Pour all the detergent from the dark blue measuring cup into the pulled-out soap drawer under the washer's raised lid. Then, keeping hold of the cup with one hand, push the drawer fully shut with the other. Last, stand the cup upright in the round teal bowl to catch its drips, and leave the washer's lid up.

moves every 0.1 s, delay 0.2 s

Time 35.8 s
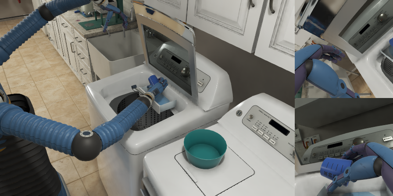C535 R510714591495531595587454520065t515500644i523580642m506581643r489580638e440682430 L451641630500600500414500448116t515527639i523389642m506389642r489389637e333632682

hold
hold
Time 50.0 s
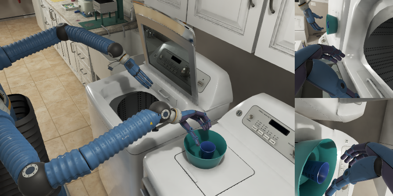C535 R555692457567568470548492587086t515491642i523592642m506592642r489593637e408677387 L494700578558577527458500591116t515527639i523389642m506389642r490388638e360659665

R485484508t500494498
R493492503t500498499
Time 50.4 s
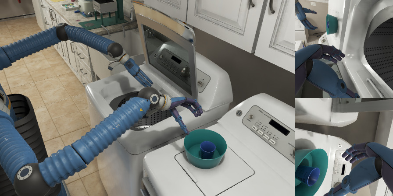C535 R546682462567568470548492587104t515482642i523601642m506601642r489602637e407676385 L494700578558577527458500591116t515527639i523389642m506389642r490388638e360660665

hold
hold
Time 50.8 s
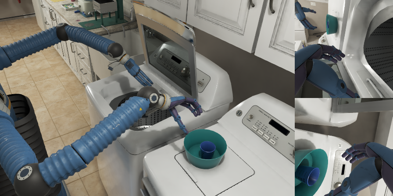C535 R545681462567568470548492587105t515481641i523601642m506601642r489602637e407676385 L494700578558577527458500591116t515527639i523389642m506389642r490388638e360660665

hold
hold
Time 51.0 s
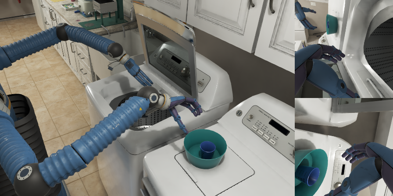C535 R545681462567568470548492587105t515481641i523601642m506601642r489602637e407676385 L494700578558577527458500591116t515527639i523389642m506389642r490388638e360659665

hold
hold
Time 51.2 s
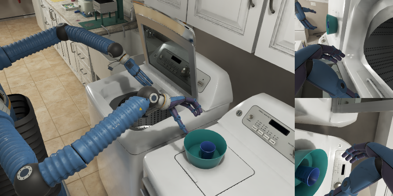C535 R545681462567568470548492587105t515481641i523601642m506601642r489602637e407676385 L494700578558577527458500591116t515527639i523389642m506389642r490388638e360659665

hold
hold
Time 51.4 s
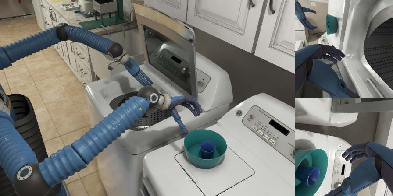C535 R545681462567568470548492587105t515481641i523601642m506601642r489602637e407676385 L494700578558577527458500591116t515527639i523389642m506389642r490388638e360659665

hold
hold
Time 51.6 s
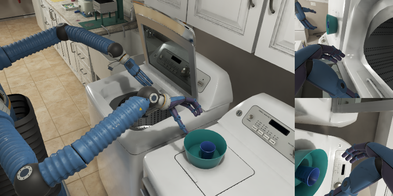C535 R545681462567568470548492587105t515481641i523601642m506601642r489602637e407676385 L494700578558577527458500591116t515527639i523389642m506389642r490388638e360659665

hold
hold
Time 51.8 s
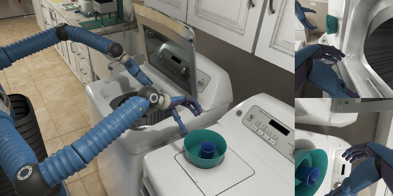C535 R545681462567568470548492587105t515481641i523601642m506601642r489602637e407676385 L494700578558577527458500591116t515527639i523389642m506389642r490388638e360659665

hold
hold
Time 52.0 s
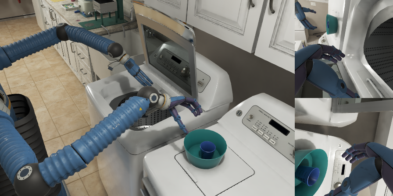C535 R545681462567568470548492587105t515481641i523601642m506601642r489602637e407676385 L494700578558577527458500591116t515527639i523389642m506389642r490388638e360659665

done
